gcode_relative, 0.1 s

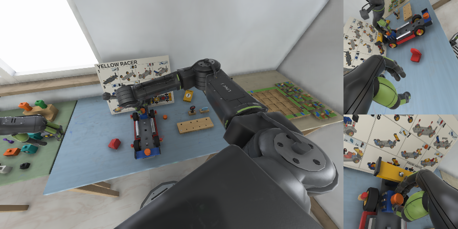R 523 -120 109, 0 0 -100, 77 -64 0, 21, tips 16 29 124, 24 65 125, 6 65 125, -10 43 56, -22 42 51. L 504 252 179, 0 1 -100, -2 100 1, 33, tips 16 -23 124, 24 -70 126, 6 -71 125, -10 -41 66, -21 -39 59. Base. Camera 88 -39 590, 53 -33 -78, -53 -85 0

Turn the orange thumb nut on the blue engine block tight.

T1 G91 G1 X0.0 Y0.0 Z0.0 A0.0 B0.0 C0.0 S22.9
T1 M100 (thumb) -0.5 -3.0 0.5
T1 M100 (index) 0.1 2.3 0.4
T1 M100 (middle) 0.0 2.3 0.5
T2 G91 G1 X0.0 Y0.0 Z0.0 A0.0 B0.0 C0.0 S32.4
